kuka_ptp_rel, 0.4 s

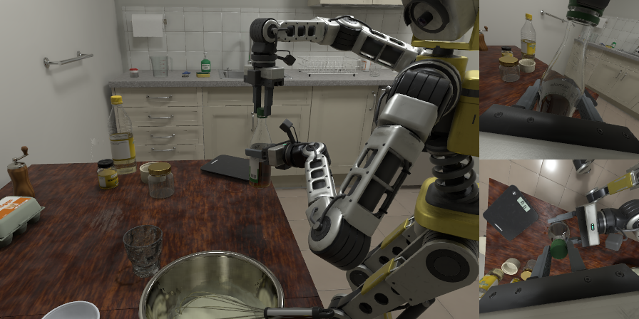R joints 112 -11 -100 59 -64 90 -6, 441 115 1043, 0 -1 -100, -96 28 0, 30. L joints 12 42 -50 131 -31 -53 -114, 452 112 921, 95 -24 -18, -24 -97 -1, 64. Torso joints 385. Camera -11 911 1261, 51 -77 -38, -83 -56 1

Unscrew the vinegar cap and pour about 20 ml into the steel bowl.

R: PTP_REL {A1 -2.76, A2 0.32, A3 4.37, A4 -0.18, A5 -4.75, A6 2.79, A7 -46.65}
R: GRIP(0.0)
L: PTP_REL {A1 0.03, A2 0.01, A3 0.01, A4 -0.03, A5 0.05, A6 0.02, A7 0.00}
L: GRIP(54.3)
